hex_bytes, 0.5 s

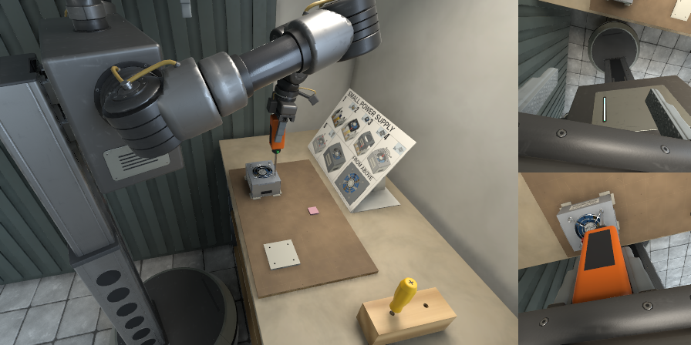R 56 455 773, -17 98 -3, 21 0 -98, 42. L -176 110 785, 0 100 0, 20 0 -98, 110. Base. Camera 703, 0 62 79, 100 -1 0

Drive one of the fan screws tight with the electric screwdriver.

81A80A895800800800BA4800800800800800800000800800800
